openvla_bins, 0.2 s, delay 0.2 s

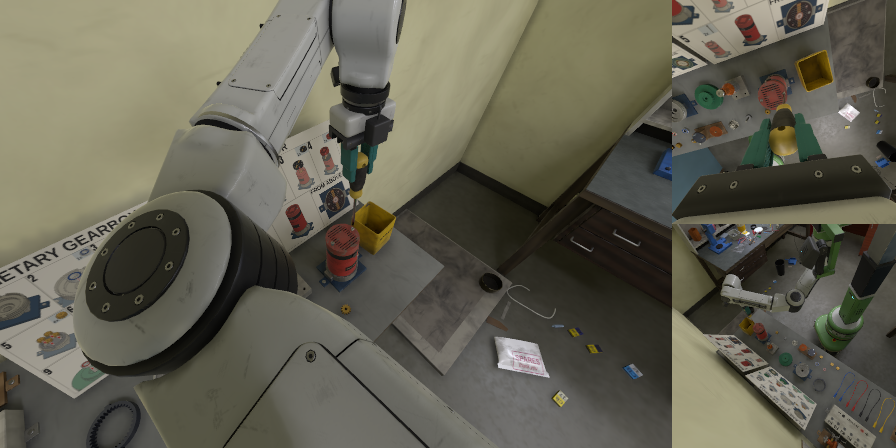R 41 -103 457, 0 62 79, 82 -45 35, 31. Base. Head -6 52. Camera 651, 0 -62 -79

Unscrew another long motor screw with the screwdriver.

128 129 130 128 129 129 58 128 128 128 128 128
